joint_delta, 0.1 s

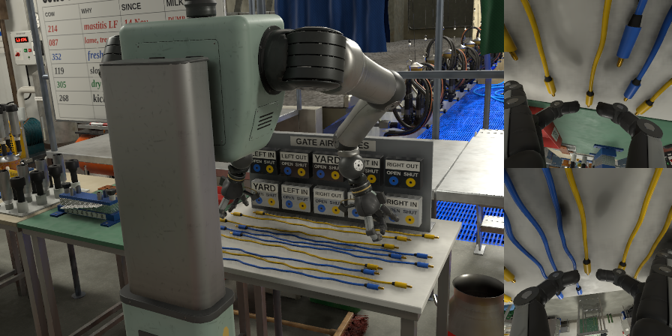R joints 76 10 -123 61 -68 -12 146, 577 -219 35, 7 -37 -93, 100 2 7, 21, tips 0 -20 129, 23 100 132, 0 19 130, -23 100 132. L joints 61 30 -88 62 -74 -37 123, 578 330 34, 9 37 -92, -100 0 -9, 22, tips 0 21 129, 23 -98 133, 0 -19 130, -23 -98 133. Torso joints 861. Base. Camera -842 -633 668, 83 49 -27, 50 -87 -6

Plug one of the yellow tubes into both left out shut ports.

R466495518455511482475500t500500500i500503497m500501500r500503497 L487492490474536503473499t500500500i500495496m500500500r500495496 B500500500
